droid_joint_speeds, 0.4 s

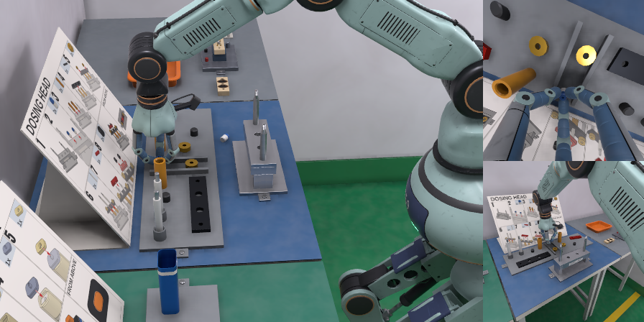R joints 2 42 72 -9 57 -82, 588 -57 30, -1 -14 -99, 9 99 -14, 9, tips 0 -13 146, 10 6 146, -11 6 146. Torso joints 202. Camera 457 1102 811, -3 -82 -56, -100 3 1

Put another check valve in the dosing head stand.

[0.02, -0.49, 0.53, 0.06, -0.05, 0.10, 1.00, 0.000, 0.000, 0.000, 0.000, 0.000, 0.000, 0.000, 0.000, 0.000, 0.000]
